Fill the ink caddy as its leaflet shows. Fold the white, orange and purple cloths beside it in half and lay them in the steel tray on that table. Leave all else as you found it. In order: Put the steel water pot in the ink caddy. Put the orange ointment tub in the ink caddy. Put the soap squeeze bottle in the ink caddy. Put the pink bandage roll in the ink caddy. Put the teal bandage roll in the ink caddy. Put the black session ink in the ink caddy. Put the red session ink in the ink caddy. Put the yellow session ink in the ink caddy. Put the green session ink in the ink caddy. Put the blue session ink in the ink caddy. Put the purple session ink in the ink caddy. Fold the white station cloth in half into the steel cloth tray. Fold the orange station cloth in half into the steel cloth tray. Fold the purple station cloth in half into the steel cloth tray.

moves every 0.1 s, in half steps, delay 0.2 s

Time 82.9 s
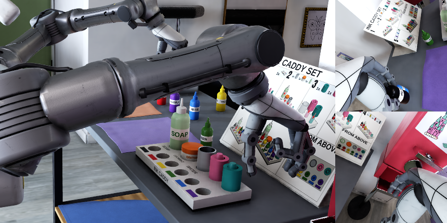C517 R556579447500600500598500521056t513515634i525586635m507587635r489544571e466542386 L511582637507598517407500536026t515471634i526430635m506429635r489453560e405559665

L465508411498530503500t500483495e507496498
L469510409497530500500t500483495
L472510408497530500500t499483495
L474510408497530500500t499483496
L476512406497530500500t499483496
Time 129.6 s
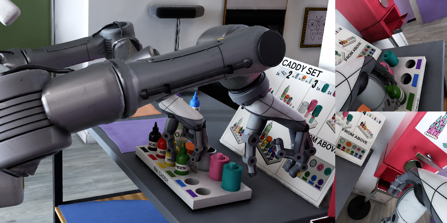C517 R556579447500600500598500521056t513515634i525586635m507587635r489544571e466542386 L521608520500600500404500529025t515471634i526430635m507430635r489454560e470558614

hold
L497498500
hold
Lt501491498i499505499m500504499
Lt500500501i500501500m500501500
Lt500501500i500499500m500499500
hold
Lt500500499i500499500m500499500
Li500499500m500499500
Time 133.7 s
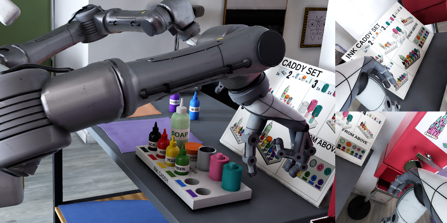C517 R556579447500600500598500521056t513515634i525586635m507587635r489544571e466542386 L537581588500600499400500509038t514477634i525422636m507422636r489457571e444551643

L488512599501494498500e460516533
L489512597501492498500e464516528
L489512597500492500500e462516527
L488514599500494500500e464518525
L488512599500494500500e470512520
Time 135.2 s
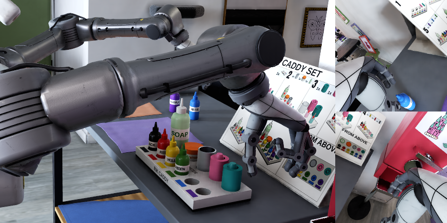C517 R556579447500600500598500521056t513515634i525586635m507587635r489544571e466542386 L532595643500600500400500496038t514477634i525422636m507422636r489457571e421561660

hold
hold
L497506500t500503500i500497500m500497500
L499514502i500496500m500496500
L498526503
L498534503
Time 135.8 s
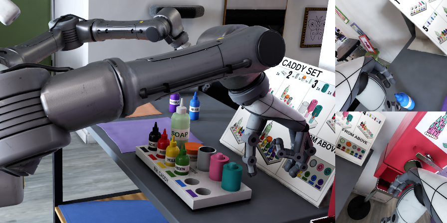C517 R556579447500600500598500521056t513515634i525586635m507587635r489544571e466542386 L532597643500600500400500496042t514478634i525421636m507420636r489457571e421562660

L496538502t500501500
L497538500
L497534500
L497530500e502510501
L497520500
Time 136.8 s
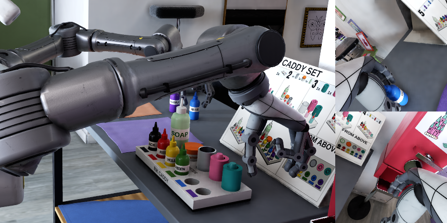C517 R556579447500600500598500521056t513515634i525586635m507587635r489544571e466542386 L532610643500600500400500496046t514480634i525419636m507418636r489457571e420568662

Lt501496500i500504500m500505500
Lt501495500i500506500m500506500
Lt501495500i500506500m500506500
Lt501496500i500506500m500506499
Lt501496500i500506500m500506499
Lt501496500i500506500m500506500
Lt500501500i500506500m499500500
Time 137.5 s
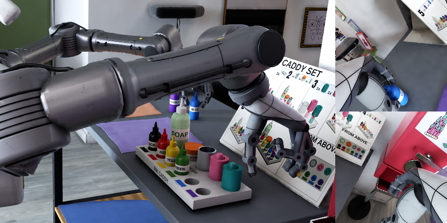C517 R556579447500600500598500521056t513515634i525586635m507587635r489544571e466542386 L532610643500600500400500496033t514474634i525426636m507426636r489457571e420568662

Lt500497499i500502499m500501499
L497500500t501489497i499504498m500504498r500500498
Lt502483496i499506498m500507498r500500497
Lt501488498i499506499m500505499r500500497
Lt501489498i499506498m500505498r500500497
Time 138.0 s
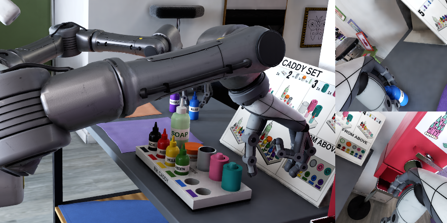C517 R556579447500600500598500521056t513515634i525586635m507587635r489544571e466542386 L532610643500600500400500496028t515473634i526430635m507429635r489457570e420568662

Lt501489498i499507498m500506498r500500497
Lt501488497r500500497
Lt501487497r500499497
L497494500t501487497r500499497
L497486500t501487497m499506498r500499497
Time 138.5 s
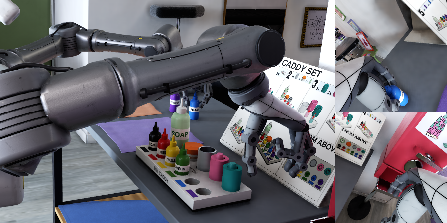C517 R556579447500600500598500521056t513515634i525586635m507587635r489544571e466542386 L532610643500600500400500496026t515472634i526430635m507429635r489456565e420568662

L497472500t501486497
L497458500t501486497i499507498r500499498
L498444499t501486497i499508498
L498432496t501486496m500507497r500498499
L500428480t501485496
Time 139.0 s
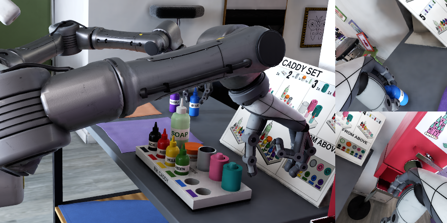C517 R556579447500600500598500521056t513515634i525586635m507587635r489544571e466542386 L532606643500600500400500496026t515472634i526430635m506429635r489455561e420566661

L504430455500502500500t501485496
L507446430500506500500t501485496e527472480
L511468416500508500500t501484496e534476478
L512482408500508500500t501484496i498509497
L513486407500508500500t501484496
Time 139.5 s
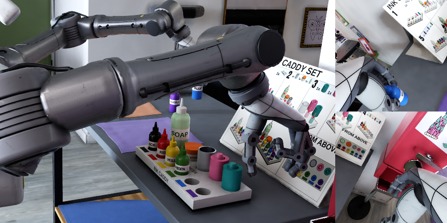C517 R556579447500600500598500521056t513515634i525586635m507587635r489544571e466542386 L533589635500600500400500498026t515472634i526430635m506430635r489453560e424559658

L511486406500508500500t501484496
L512486408500506500500t501484496
L510488407500506500500t501484496
L511486406498508499500t501484496e544484465
L513486407498508499500t501484496
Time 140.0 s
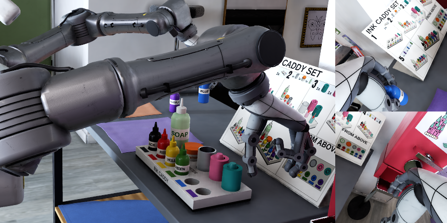C517 R556579447500600500598500521056t513515634i525586635m507587635r489544571e466542386 L537586609500600500400500504026t515472634i526430635m506430635r489453560e436555650

L512486408498508499500t501484496
L510488407500508500500t501484496
L510486407500508500500t501484496
L510486407498506499500t501484496
L506486406498506499500t501484496
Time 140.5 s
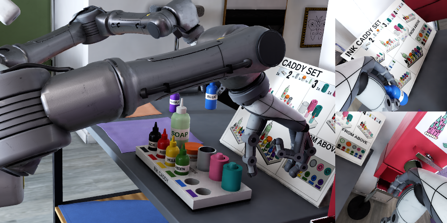C517 R556579447500600500598500521056t513515634i525586635m507587635r489544571e466542386 L541583586500600500401500511026t515472634i526430635m506430635r489453560e446551642

L500490407500508497500t501484496e539484449
L493492407501508498500t501484496
L488494406500508500500t501484496
L483494407498506499500t501484496
L479498409498506499500t501484496
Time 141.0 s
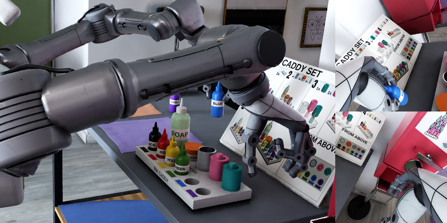C517 R556579447500600500598500521056t513515634i525586635m507587635r489544571e466542386 L542580559500600500402500518026t515472634i526430635m506430635r489453560e458547627

L473498410498506499500t501484496
L469500411500506500500t501484496
L466500412500506500500t500484496e522486451
L463500412500508500500t500484496e521484448
L463502412498508499500t500484496e521486446
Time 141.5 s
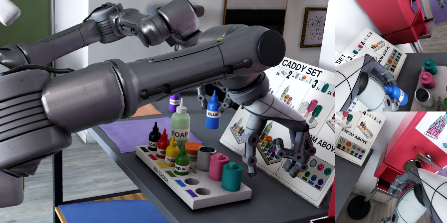C517 R556579447500600500598500521056t513515634i525586635m507587635r489544571e466542386 L537580538500600500403500523026t515472634i526430635m506430635r489453560e463545617

L463504412498506499500t500484496e521492446
L464510415500506500500t500484496
L469524429500506500500t500484496
L479546454t500484496
L490560480t500484496
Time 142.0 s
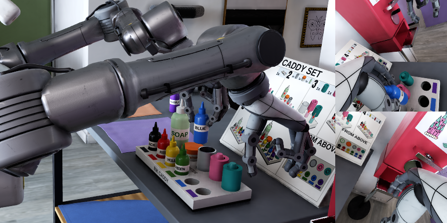C517 R556579447500600500598500521056t513515634i525586635m507587635r489544571e466542386 L529582514501600500404500528026t515472634i526430635m506430635r489453560e468541604

L495562494t500484496
L496554499t500484496
L497542500t500484496
L497530500t500484496
L497520500t500484496
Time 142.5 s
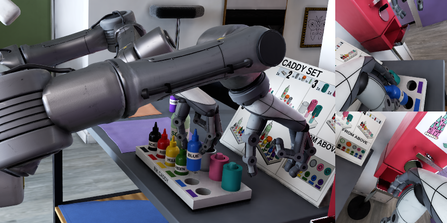C517 R556579447500600500598500521056t513515634i525586635m507587635r489544571e466542386 L526596508500600500405500530026t515472634i526430635m506430635r489453560e472549601

L496510502t500484496
Lt500484496
Lt500484496
Lt500484496
Lt500484496
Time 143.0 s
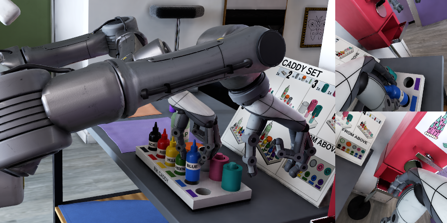C517 R556579447500600500598500521056t513515634i525586635m507587635r489544571e466542386 L526601508500600500405500530026t515472634i526430635m506430635r489453560e473552601

L499500502t500484496
L499502502t500484496
L499508502t500484496
L498514503t500484496
L498518503t500484496
L497518500t500484496
L497516500t500484496e502506497
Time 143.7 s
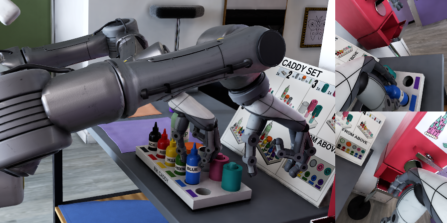C517 R556579447500600500598500521056t513515634i525586635m507587635r489544571e466542386 L526604508500600500405500530026t515472634i526430635m506430635r489453560e473554602

L497514500t500484496
L497510500t500484496
L497508500t500484496
Lt500484496
Lt499484496
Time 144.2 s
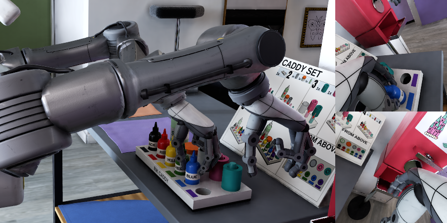C517 R556579447500600500598500521056t513515634i525586635m507587635r489544571e466542386 L527608508500600500405500530026t515472634i526430635m506430635r489453560e474556602

Lt499484496
Lt499484496
Lt499484496
Lt500492498i499504499m500504499
Lt500499500i500501500m500501500
Lt500501500i500499500m500499500
hold
Lt500500499i500499500m500499500
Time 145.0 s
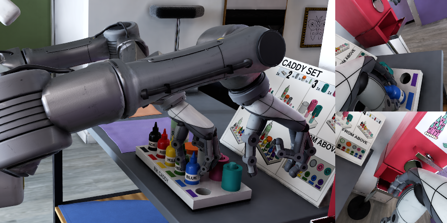C517 R556579447500600500598500521056t513515634i525586635m507587635r489544571e466542386 L527608508500600500405500530028t515473634i526429635m506429635r489453560e474556602

Lt500501500i500499500m500499500
Lt499504500i500495500m500495500
Li500496500m500496500
Lt500502500i500496500m500497500r500502504
Lt500499500m500498500r500501505
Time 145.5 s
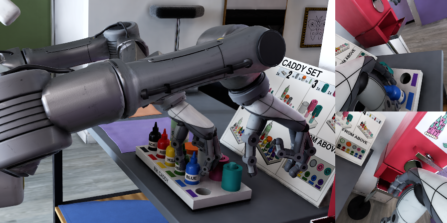C517 R556579447500600500598500521056t513515634i525586635m507587635r489544571e466542386 L527608508500600500405500530036t514477634i526425635m506424635r489453560e474556602

Lt500499500r500501506
Lr500501506
hold
Lr500502504
hold
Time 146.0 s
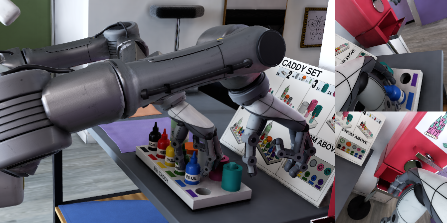C517 R556579447500600500598500521056t513515634i525586635m507587635r489544571e466542386 L527608508500600500405500530038t514476634i526423635m507422635r489455568e474556602

L497494500
L497486500
L497472500
L497458500
L498444503
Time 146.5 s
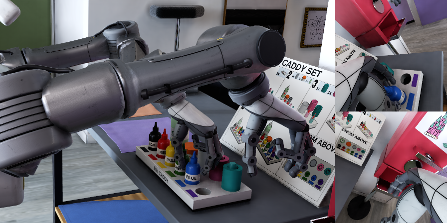C517 R556579447500600500598500521056t513515634i525586635m507587635r489544571e466542386 L527607508501600500405500530038t514476634i526423635m507422635r489457571e474555602

L500432510
L506432529500498500500
L514444558500496500500
L521458578500494500500e475482546
L524468591500492500500
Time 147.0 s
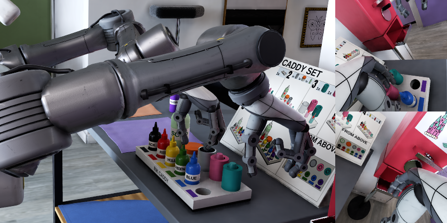C517 R556579447500600500598500521056t513515634i525586635m507587635r489544571e466542386 L528592512501600500404501529038t514476634i526423635m507422635r489457571e471548603

L526472592500492500500
L526474592500494500500
L524474591500494500500
L523474592500492500500
L520476593502492501500
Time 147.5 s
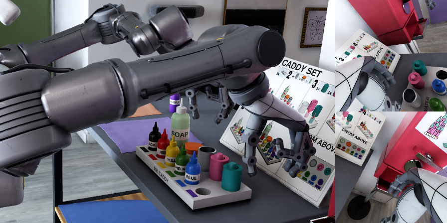C517 R556579447500600500598500521056t513515634i525586635m507587635r489544571e466542386 L535584538500600499403501523038t514476634i526423635m507422635r489457571e462546619

L516480595502492501500
L510484596501494498500e467500543
L502488600501494498500
L494494598500494500500
L485500599500492500500
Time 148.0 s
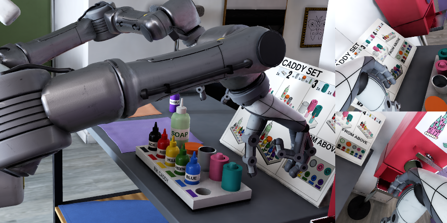C517 R556579447500600500598500521056t513515634i525586635m507587635r489544571e466542386 L539579560500600500401501517038t514476634i526423635m507422635r489457571e456546629

L479504597500492500500
L476506595500494500500
L474508594500494500500e449510547
L472510597502494501500e446508545
L470510596502494501500e446512542
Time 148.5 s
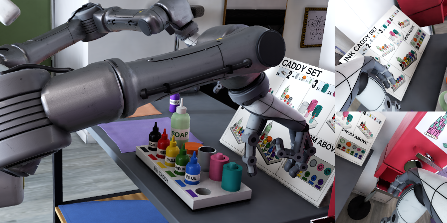C517 R556579447500600500598500521056t513515634i525586635m507587635r489544571e466542386 L535581587501600499401501511038t514476634i526423635m507422635r489457571e441550645

L473510595e448516539
L474508594500496500500e449514534
L473508595500494500500
L470510596500492500500
L472510597
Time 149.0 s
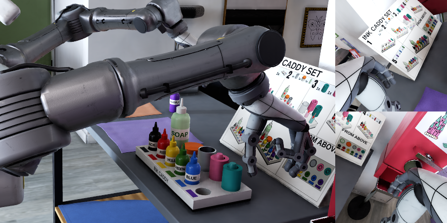C517 R556579447500600500598500521056t513515634i525586635m507587635r489544571e466542386 L528584612501600500400501506038t514476634i526423635m507422635r489457571e426553656

L473510595502494501500
L473508595502494501500
L473508595500494500500e455504516
L473510595500494500500
L473510592500494500500
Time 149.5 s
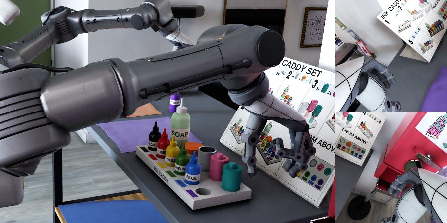C517 R556579447500600500598500521056t513515634i525586635m507587635r489544571e466542386 L521586637500600500400500501038t514476634i526423635m507422635r489457571e413556662

L475508584500494500500
L477510573
L481514561500496500500
L487522543
L493528522
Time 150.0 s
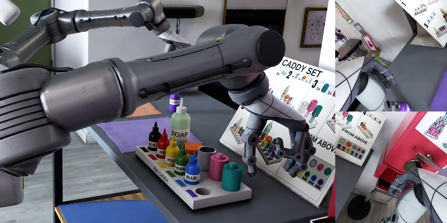C517 R556579447500600500598500521056t513515634i525586635m507587635r489544571e466542386 L516590657500600499400500496038t514476634i526423635m507422635r489457571e404559665

L497530508
L497520500
L496512499
hold
hold
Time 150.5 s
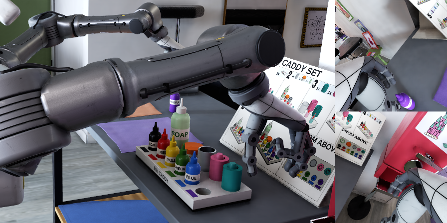C517 R556579447500600500598500521056t513515634i525586635m507587635r489544571e466542386 L515596660500600500400500496038t514476634i526423635m507422635r489457571e403561665

hold
L500506500t499504500i500496500m500496500
L500514500
L500526503
L500534503
L499538502e499508502
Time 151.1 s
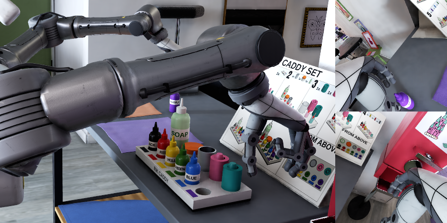C517 R556579447500600500598500521056t513515634i525586635m507587635r489544571e466542386 L515598660500600500400500496045t514480634i526419635m507419635r489457571e403563666

L497536500e499508502
L497532500
L497530500
L497524500
L497516500
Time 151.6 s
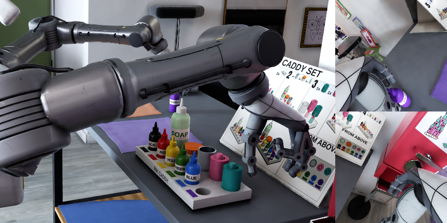C517 R556579447500600500598500521056t513515634i525586635m507587635r489544571e466542386 L515607661500600500400500496046t514480634i526419635m507418635r489457571e402565666

hold
hold
hold
Lt501496500i500504500m500503500
Lt501494500i500505500m500505500
Li500505500
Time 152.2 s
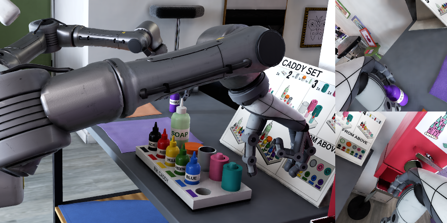C517 R556579447500600500598500521056t513515634i525586635m507587635r489544571e466542386 L515610661500600500400500496046t514480634i526419635m507418635r489457571e402567667

Lt501496500i500505500m500505500
Lt501497500i500505500m500505500
Lt500497500i500505500m500505500
Lt501497500i500505500m500505500
Lt500501500i499501500m500505500
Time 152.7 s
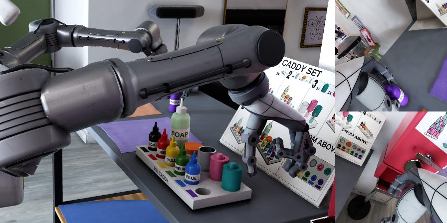C517 R556579447500600500598500521056t513515634i525586635m507587635r489544571e466542386 L515610661500600500400500496031t515473634i526427636m507426635r489457571e402567667

Lt500497499i499502499m500501499
Lt501489498i499505499m500502499r500499498
Lt501486497i499506498m500503498r500500497
Lt501488497m500505498r500500497
Lt501488497i499508498m500506498r500500497
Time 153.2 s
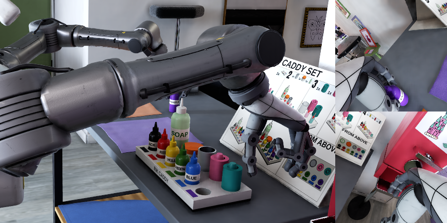C517 R556579447500600500598500521056t513515634i525586635m507587635r489544571e466542386 L515610661500600500400500496027t515473634i526429635m507429635r489457571e402567667

Lt501488497r500500497
Lt501487497r500500497
Lt501487497r500499497
Lt501487497r500499497
L498494499t501486497i499508498m500506498r500499497
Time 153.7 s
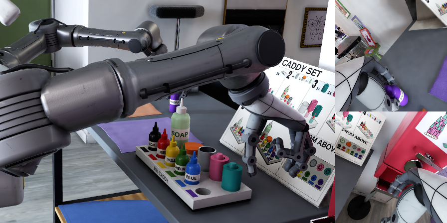C517 R556579447500600500598500521056t513515634i525586635m507587635r489544571e466542386 L515610661500600500400500496026t515472634i526430636m507429635r489456565e402567667

L498484499t501486497
L497470500t501485497r500499498
L497456500t501485497m500507498
L497442498t501485496i498509498r500498499
L498430493t501485496
